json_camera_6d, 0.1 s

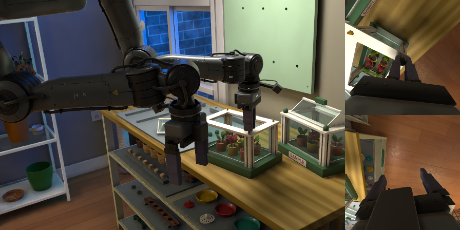R 37 120 850, 7 94 32, -59 30 -75, 94. L 256 37 1266, 7 95 32, -49 31 -81, 17. Base. Camera 643, -7 -94 -32
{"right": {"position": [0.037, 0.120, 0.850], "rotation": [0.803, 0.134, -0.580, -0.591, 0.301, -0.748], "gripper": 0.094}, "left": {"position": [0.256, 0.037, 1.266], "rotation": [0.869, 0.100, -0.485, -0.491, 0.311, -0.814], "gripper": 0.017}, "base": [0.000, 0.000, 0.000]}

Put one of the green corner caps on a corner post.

{"right": {"position": [0.037, 0.120, 0.850], "rotation": [0.803, 0.134, -0.580, -0.591, 0.302, -0.748], "gripper": 0.094}, "left": {"position": [0.256, 0.046, 1.269], "rotation": [0.868, 0.099, -0.486, -0.491, 0.313, -0.813], "gripper": 0.000}, "base": [0.000, 0.000, 0.000]}
